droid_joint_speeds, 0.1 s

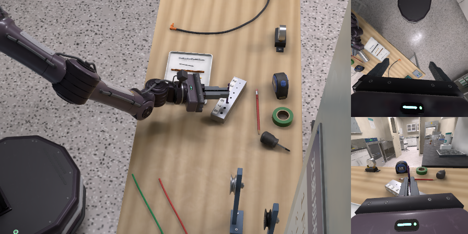R joints 49 52 -106 61 42 -38 -83, 641 -501 927, 89 -43 -18, -44 -90 0, 5. L joints 136 -6 -122 70 -74 55 160, 510 -35 1275, 0 0 -100, 0 100 0, 110. Torso joints 850. Camera -46 -1363 2295, 30 51 -80, 84 -54 -3

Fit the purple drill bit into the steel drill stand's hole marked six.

[0.00, -0.01, 0.01, -0.02, -0.01, 0.01, 0.01, 1.00, 0.00, 0.00, 0.00, 0.01, 0.00, 0.00, 0.00, 0.00, 0.000]
